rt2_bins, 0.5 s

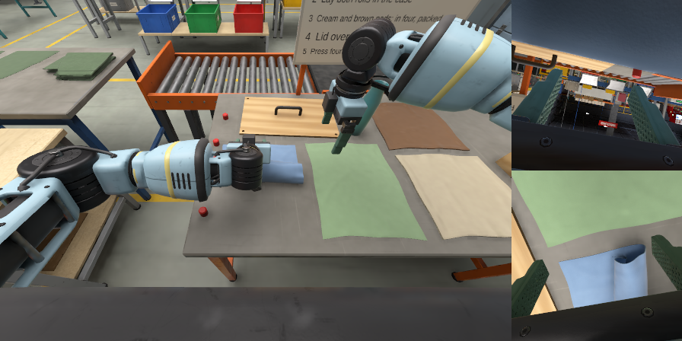R 577 -205 141, -1 0 -100, -100 1 1, 110. L 610 15 73, 87 -3 -49, 2 100 -1, 71. Base. Head 0 53. Camera 197 0 478, 60 0 -80, 0 -100 0

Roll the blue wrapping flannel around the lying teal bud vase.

0 128 128 128 128 128 128 0 80 128 143 129 144 129 91 128 128 128 128 128
